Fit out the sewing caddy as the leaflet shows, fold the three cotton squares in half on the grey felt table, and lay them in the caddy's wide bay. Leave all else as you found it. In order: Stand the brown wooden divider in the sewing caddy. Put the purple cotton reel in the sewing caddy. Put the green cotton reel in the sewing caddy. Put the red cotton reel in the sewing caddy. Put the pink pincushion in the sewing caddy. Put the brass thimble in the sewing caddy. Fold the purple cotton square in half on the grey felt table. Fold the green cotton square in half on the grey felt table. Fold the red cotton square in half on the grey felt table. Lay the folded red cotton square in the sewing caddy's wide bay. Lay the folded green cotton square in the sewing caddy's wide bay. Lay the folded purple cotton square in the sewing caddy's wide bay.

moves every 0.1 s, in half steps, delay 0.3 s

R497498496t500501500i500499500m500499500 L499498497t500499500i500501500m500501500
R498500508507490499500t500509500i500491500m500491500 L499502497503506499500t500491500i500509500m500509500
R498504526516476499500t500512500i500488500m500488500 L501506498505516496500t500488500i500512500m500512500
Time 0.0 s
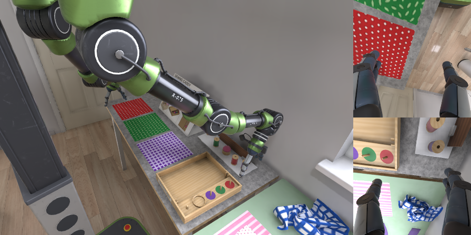C534 R586674416500600500573500568126t500425646i512574647m488574647e527590389 L394674566501600500427500432126t500575645i512426647m488426647e397600494

R497506546528460499500t500511500i500489500m500489500 L501514498509528491500t500489500i500511500m500511500
R495508558537446499500t500510499i500490499m500490499 L500516500512538490500t500489500i500511500m500511500
R494506564540436496500t500511500i500489500m500489500 L499518497514544491500t500489500i500511500m500511500
R491504565540432496500t500511500i500489500m500489500 L499516497514548491500t500489500i500511500m500511500
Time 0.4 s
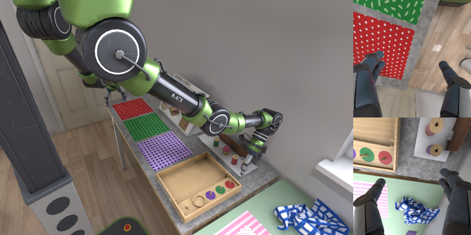C534 R586675418500600505568497573111t500435646i512563647m488563647e526590388 L394675566502600501424502435112t500565646i512436647m488436647e397601493

R487502563539430495500t500512500i500488500m500488500 L498514495514548494500t500489500i500511500m500511500
R485500560537428494500t500511500i500489500m500489500 L497512494513548496500t500498500i500500499m500500499
R483498554533426492500t500511500i500489500m500489500 L496510491513550498500t500492500i500506500m500506500
R481496546530424491500t500511500i500488500m500488500 L494508490512550499500t500497500i500504500m500504500
